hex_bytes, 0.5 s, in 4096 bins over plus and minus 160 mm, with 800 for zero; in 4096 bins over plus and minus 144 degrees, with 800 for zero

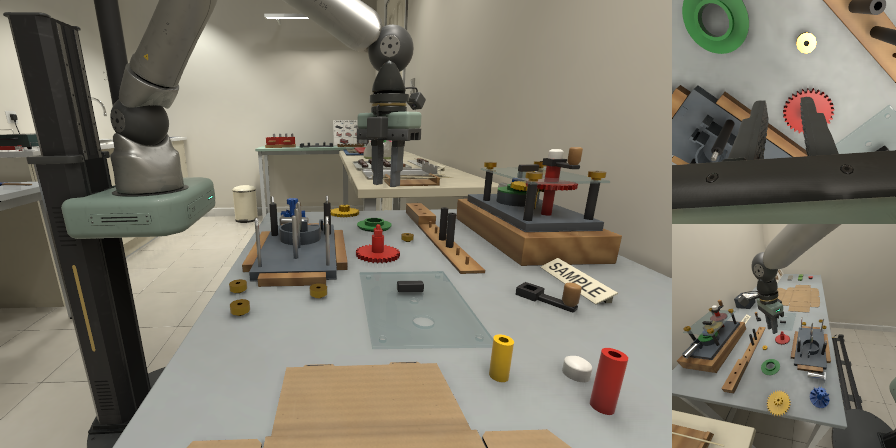R 95 103 661, 0 100 0, 75 0 -67, 28. Base. Camera 1029, 0 28 96, 100 1 0

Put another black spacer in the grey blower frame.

B08BD88DE800800800BEA800800800
